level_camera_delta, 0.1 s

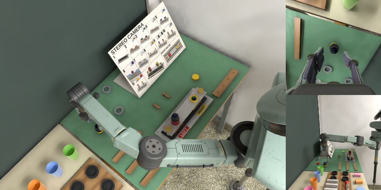R -345 1087 562, 1 100 0, -90 1 43, 58. Base. Camera 2007, -10 84 54, 99 11 0

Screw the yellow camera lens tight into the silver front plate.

R500503500500500501500 B500500500
